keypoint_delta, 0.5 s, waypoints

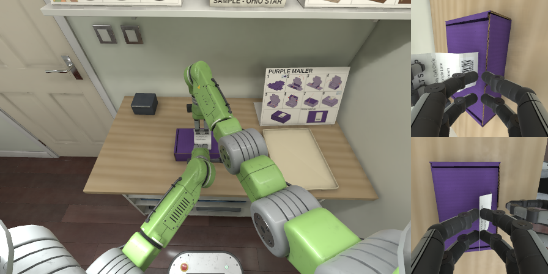R -13 613 500, 4 99 -12, 1 -12 -99, 0, tips 18 -5 146, 18 7 146, -18 6 147, -18 -6 147. L -19 672 418, -1 70 71, 2 71 -70, 4, tips 19 10 147, 18 -10 146, -18 -10 146, -18 10 146. Base. Head 0 53. Camera 779, 0 80 60, 100 0 0

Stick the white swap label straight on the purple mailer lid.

R500497508500500501500500501t500505497i500493497m500490496r500510495 L500500500500503497500496503t500500500i500500500m500500500r500500500 B500500500
